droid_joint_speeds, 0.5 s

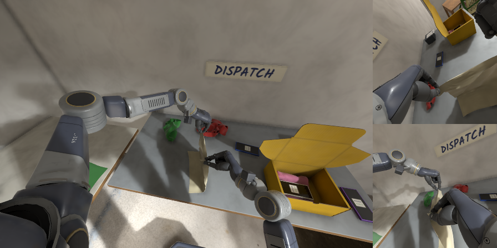R joints -27 -11 18 125 40 -51 32, 420 -16 223, 18 86 -47, 98 -13 14, 0, tips 15 38 126, 17 52 126, 7 45 63, -10 43 56, -22 42 51. L joints 21 94 -104 62 123 -48 -44, 603 20 201, 6 1 -100, -31 95 -1, 0, tips 15 -41 125, 16 -54 126, 6 -45 63, -10 -43 56, -22 -42 51. Torso joints 616. Base. Head 10 42. Camera 116 15 684, 73 13 -67, 17 -98 0

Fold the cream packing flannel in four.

[0.10, 0.01, 0.22, -0.16, 0.29, -0.23, -0.49, 1.00, 0.000, 0.000, 0.000, 0.000, 0.000, 0.000, 0.000, 0.000, 0.000, 0.000, 0.000, 0.000, 0.000, 0.000, 0.000, -0.26, -0.18, -0.05, -0.27, 0.01, 0.03, -0.05, 1.00, 0.000, 0.000, 0.000, 0.000, 0.000, 0.000, 0.000, 0.000, 0.000, 0.000, 0.000, 0.000, 0.000, 0.000, 0.000, 0.001, 0.000, 0.000, 0.000, 0.00, 0.00]
